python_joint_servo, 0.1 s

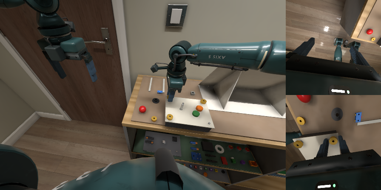R joints 102 18 -106 84 -77 79 148, 496 -52 73, 0 0 -100, 100 9 0, 32. L joints -23 131 33 111 126 -80 38, 394 288 217, 0 0 -100, 0 -100 0, 110. Torso joints 305. Base. Camera 110 13 437, 71 12 -69, 16 -99 0
right.servo_j([1.775, 0.316, -1.856, 1.468, -1.348, 1.375, 2.586])
right.gripper.move(0.032)
left.servo_j([-0.408, 2.278, 0.572, 1.941, 2.191, -1.395, 0.658])
left.gripper.move(0.110)
torso.move(0.305)
base.move(0.000, 0.000, 0.000)

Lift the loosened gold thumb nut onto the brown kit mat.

right.servo_j([1.785, 0.314, -1.867, 1.468, -1.337, 1.368, 2.670])
left.servo_j([-0.407, 2.279, 0.572, 1.940, 2.192, -1.396, 0.658])
